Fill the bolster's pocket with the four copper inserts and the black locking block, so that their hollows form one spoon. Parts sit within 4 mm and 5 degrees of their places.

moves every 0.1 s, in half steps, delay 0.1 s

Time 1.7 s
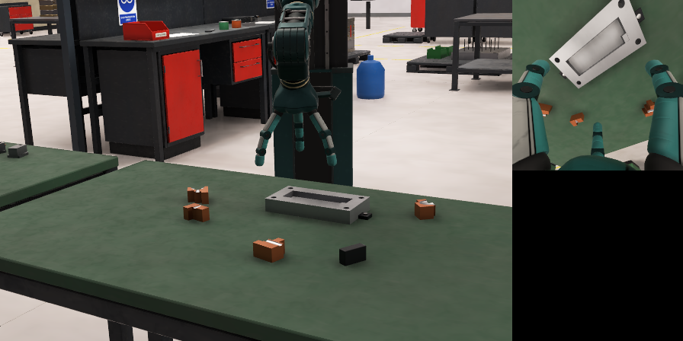C516 R516594607500600499488499401148t500416653i573542653m427542653e521512652

R501504491 B564501523
B566501523
B564502524
B559501522
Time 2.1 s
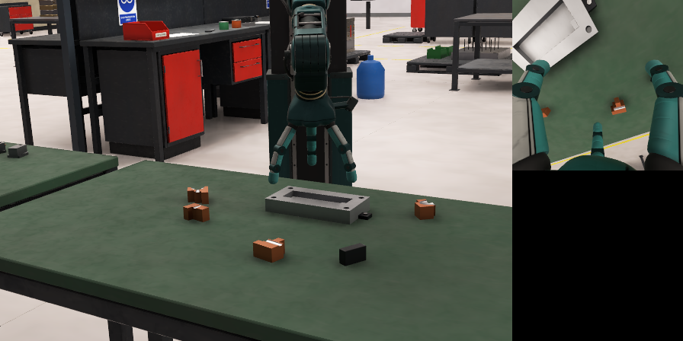C516 R523595579500600500494500400148t500416653i573542653m427542653e525511626

B550501517
B539501513
B525501510
B511500503
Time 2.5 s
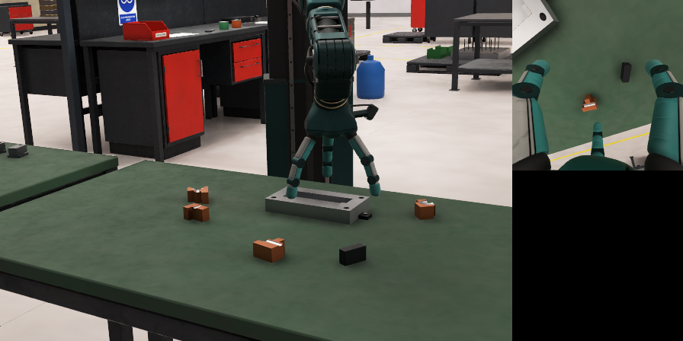C516 R530595558500600500500500400148t500416653i573542653m427542653e530511602

hold
hold
hold
hold
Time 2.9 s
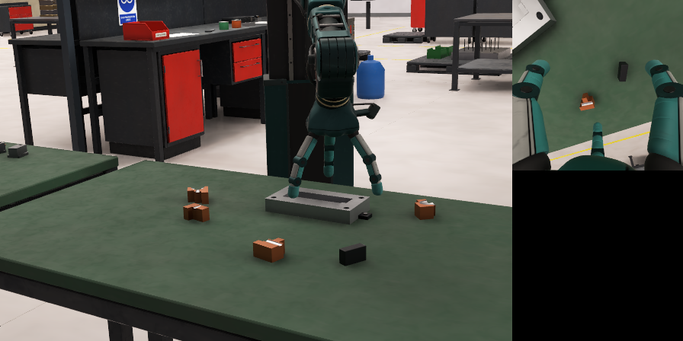C516 R529594559500600500500500400148t500416653i573542653m427542653e530511601

hold
hold
hold
hold
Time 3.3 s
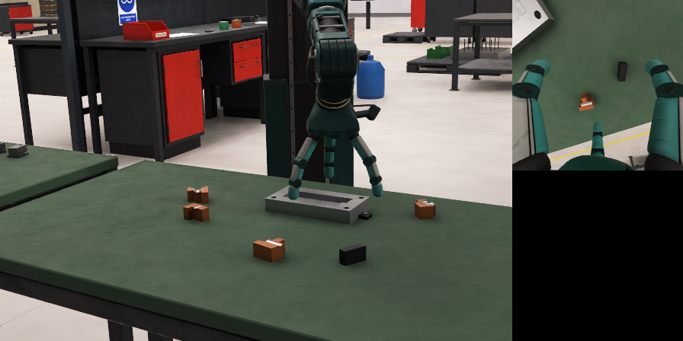C516 R530595558500600500500500400148t500416653i573542653m427542653e530511602

R500494488493500500500
R503494472484502500500
R510492452472504500500
R522490448463506499500
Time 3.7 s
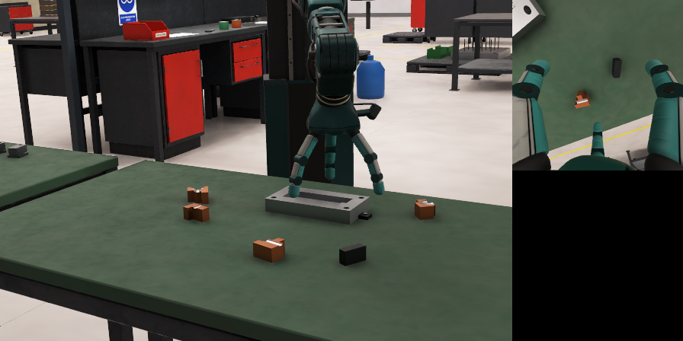C516 R530594553500599489498489401148t500416653i573542653m427542653e530515605

R549492457459516494500
R578498484461524488500
R597504521471530483500
R598510554484532481500
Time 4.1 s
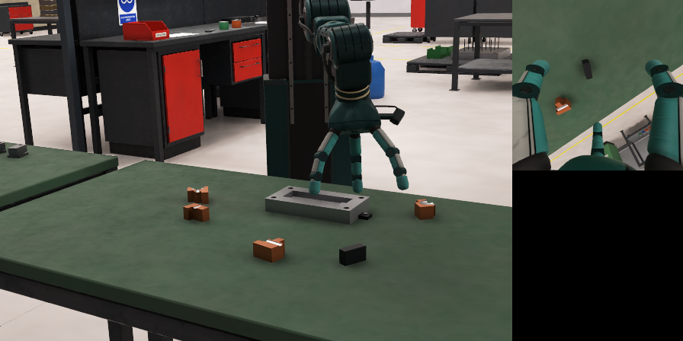C516 R544593548503593464482465408148t500416653i573542653m427542653e534529618

R594516577498532480500
R585520588507530481500
R573522595515530483500
R560524602520528486500
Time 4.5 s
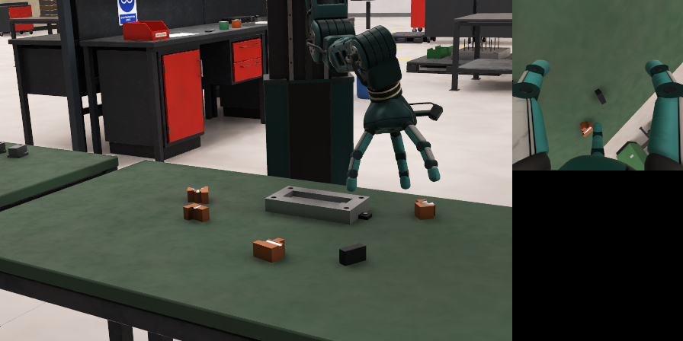C516 R562596566506594466458472414148t500416653i573542653m427542653e538540635

R550524607526528492500
R544526610529528494500
R539526614530530497500
R533528613531530500500
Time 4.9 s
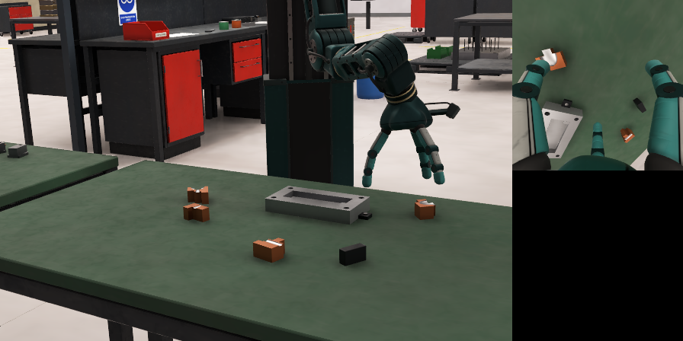C516 R571601586505598481442487420148t500416653i573542653m427542653e538544644

R524526603527530502500
R520522587521528503500
R515518565514522504500
R510514546511516502500
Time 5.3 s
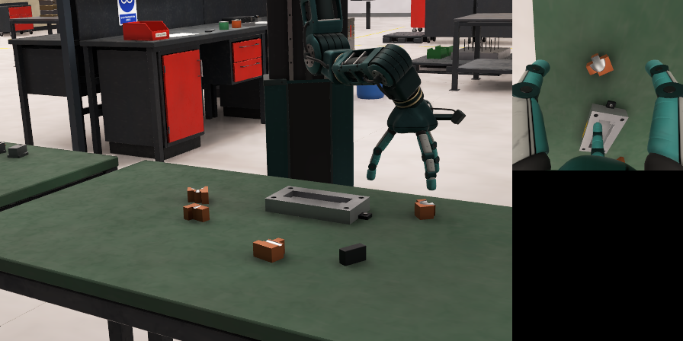C516 R576606607501600497426498432148t500416653i573542653m427542653e537548656

R506508525504510500500
hold
hold
hold
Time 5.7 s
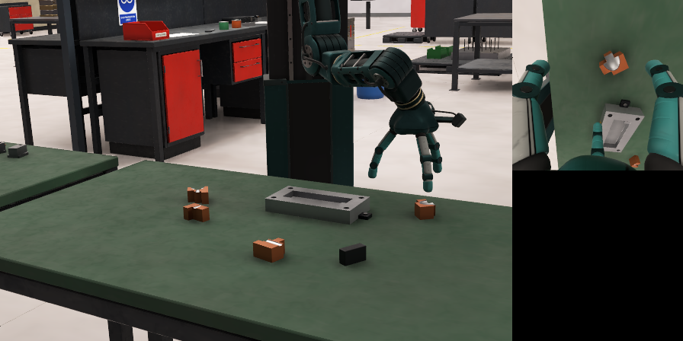C516 R577607611500600499422500437148t500416653i573542653m427542653e535548660

Rt500504500i496498500m506497501
Rt500521506m522488506
Rt500532507i496498500m522488505
Rt500532505i495497500m522487503
Rt500532501i494497500m522487501
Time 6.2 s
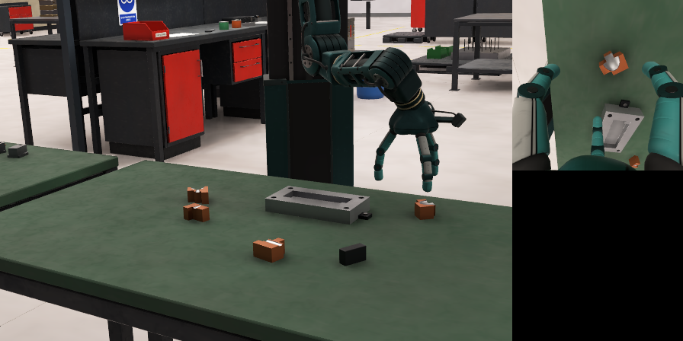C516 R577607611500600500423500437123t500435658i569540653m444533657e535548660

Rt500532498i494497500m522488499
Rt500531494i495497499m521488497
Rt500525494m520489496
Rt500515495i499499500m517490496
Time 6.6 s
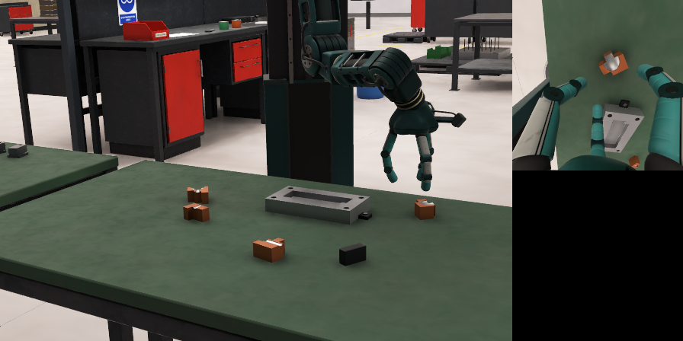C516 R577607611500600500423500437063t500482656i560535653m473516656e535548660

Rm512493497
Rt500502499m507496498
hold
R500502500
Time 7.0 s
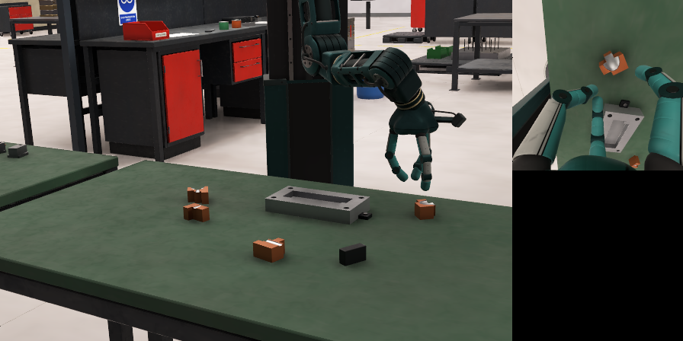C516 R577607611500600499423500437045t500492652i560535653m487508653e535548660

R507512497
R514524492
R519534488502502501500
R519538488
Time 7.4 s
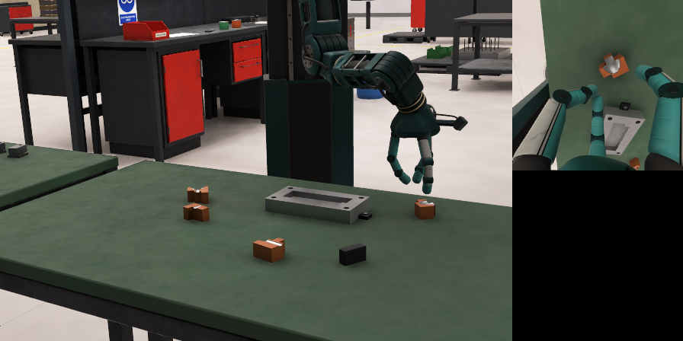C516 R578610610500600500423500437045t500492652i560535653m487507653e536548659

R511536493
R504530498
R500524500
R499518502
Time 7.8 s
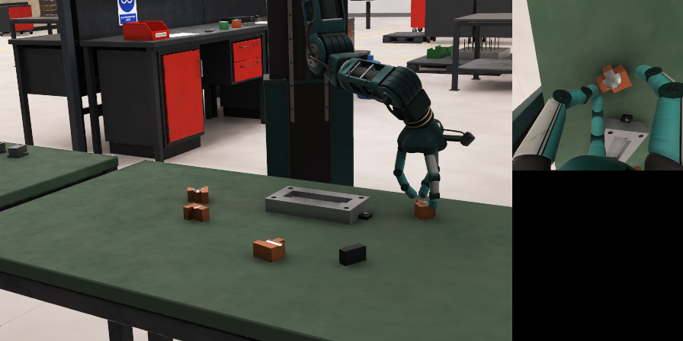C516 R580618609499600501422500437045t500492652i560535653m487507653e538547656

R500510500
hold
hold
hold
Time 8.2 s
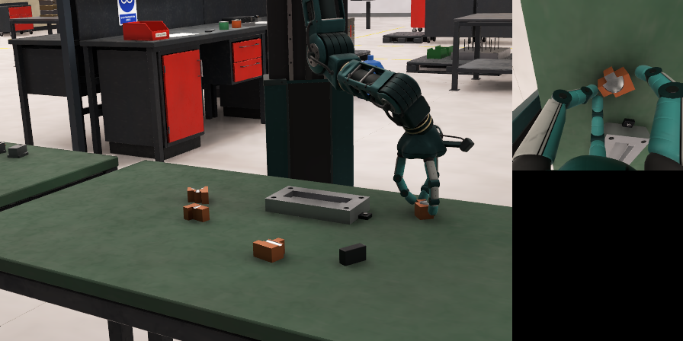C516 R580620609500600500422500437045t500492652i560535653m487507653e538547655

Ri492495500m505497500
Ri479488501
Ri479488501
Ri480488499
